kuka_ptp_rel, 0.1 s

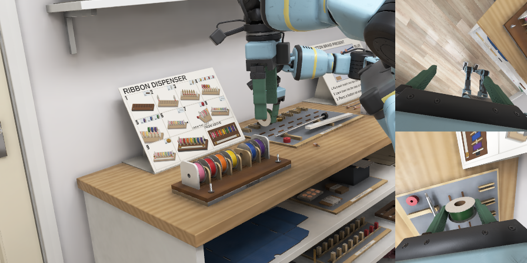R joints 127 73 -87 89 -97 88 -45, 544 -525 79, 18 -9 -98, 85 -48 20, 62. L joints 17 132 48 108 137 -97 45, 393 284 319, 0 0 -100, 0 -100 0, 110. Torso joints 308. Base. Camera 240 1131 523, 32 -91 -28, -95 -30 -8

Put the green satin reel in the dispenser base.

R: PTP_REL {A1 0.66, A2 -0.22, A3 0.60, A4 -0.30, A5 0.14, A6 1.23, A7 -0.21}
R: GRIP(49.8)
